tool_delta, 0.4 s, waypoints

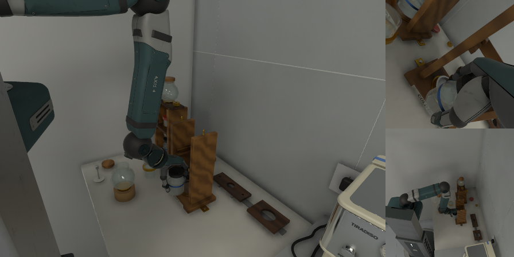R -41 473 586, 16 99 -2, 66 -9 75, 51, tips 15 10 124, 21 77 125, 3 77 125. Base. Camera 540, 2 41 91, 100 -4 0

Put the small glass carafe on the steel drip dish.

R489545508500500502485t501514499i500491499m500494499 B500500500
